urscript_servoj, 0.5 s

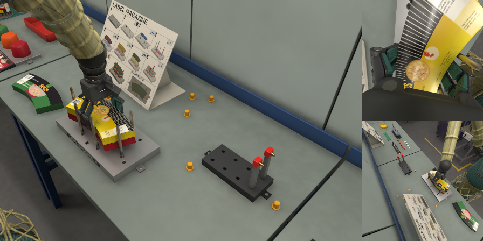R joints 144 23 30 126 -55 -44 -39, 581 -122 103, 0 -1 -100, -99 -16 1, 98. Torso joints 606. Base. Camera 341 -927 784, 42 63 -65, 83 -55 1
servoj([2.5072, 0.4013, 0.5242, 2.1927, -0.9627, -0.7726, -0.6805])
rq_move(31)
set_torso([0.606])
set_base([0.000, 0.000, 0.0000])

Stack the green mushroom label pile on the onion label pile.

servoj([2.5022, 0.4384, 0.5602, 2.1917, -0.9832, -0.8202, -0.6685])
rq_move(0)
set_torso([0.604])
set_base([0.000, 0.000, 0.0001])
